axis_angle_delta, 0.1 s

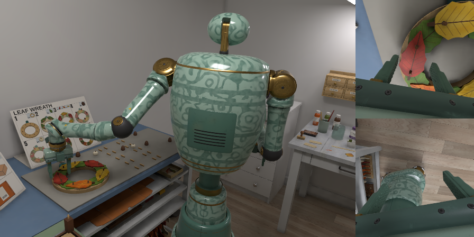R 362 -195 789, 0 0 -100, 0 -100 0, 110. L -207 637 862, -1 1 -100, 76 -65 -1, 65. Base. Camera -1131 -106 1530, 92 22 -33, 25 -97 6

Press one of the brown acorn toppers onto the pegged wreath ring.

right position: 0.0 0.0 0.0
left position: 3.9 -1.1 2.1; rotation: -0.63 -0.33 -0.70 0.7
base: 0.0 0.0 0.0
